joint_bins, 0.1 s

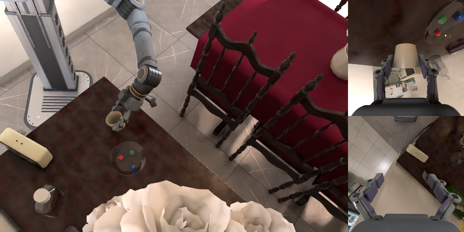R joints 107 -22 11 7 -116 24, 607 21 408, 0 0 -100, 0 100 0, 106. L joints 7 58 82 92 -76 -92, 518 417 83, 34 -51 -79, 94 21 27, 61. Torso joints 823. Camera 965 471 1051, -43 15 -89, 6 99 14

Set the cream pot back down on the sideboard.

128 128 128 128 128 128 255 116 134 134 144 128 124 124 128
